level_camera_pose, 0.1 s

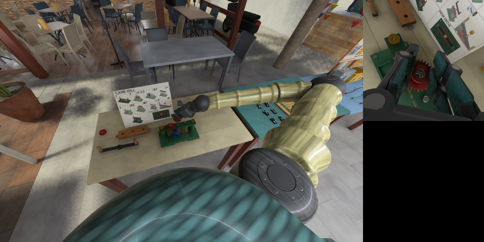R -33 612 549, -61 73 31, 44 -2 90, 27. Base. Head -33 51. Camera 841, 0 78 63, 100 0 0
R492653387439573531544498590027 B500500500 E500500

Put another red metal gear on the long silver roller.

R492654387439573531544498590000
